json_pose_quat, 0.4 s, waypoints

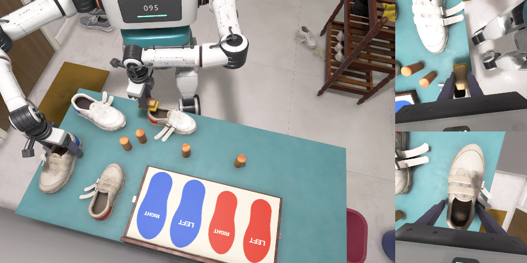R 496 -379 40, 0 0 -100, -32 -95 0, 98. L 345 -59 93, 0 0 -100, -94 35 0, 33. Base. Camera 875 59 961, -40 7 -91, 11 99 3
{"right": {"position": [0.496, -0.379, 0.040], "rotation": [0.002, 0.986, -0.164, -0.001], "gripper": 0.098}, "left": {"position": [0.345, -0.059, 0.093], "rotation": [0.000, 0.570, -0.821, 0.002], "gripper": 0.033}, "base": [0.000, 0.000, 0.000]}

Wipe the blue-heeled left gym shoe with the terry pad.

{"right": {"rotation": [0.001, 0.987, -0.163, 0.000], "gripper": 0.066}, "left": {"position": [0.342, -0.065, 0.090], "rotation": [0.001, 0.569, -0.822, -0.002], "gripper": 0.000}}
